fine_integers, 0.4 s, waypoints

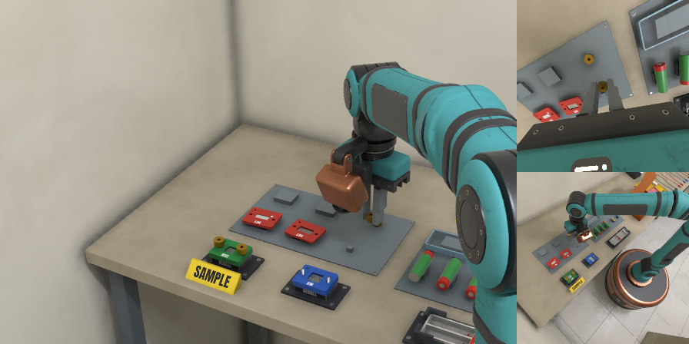R 676 -81 57, 0 0 -100, -84 -55 0, 17. Camera -350 348 806, 83 -20 -51, -25 -97 -4
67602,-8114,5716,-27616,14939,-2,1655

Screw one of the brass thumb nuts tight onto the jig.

61076,-1393,6943,-30321,8217,-22,870
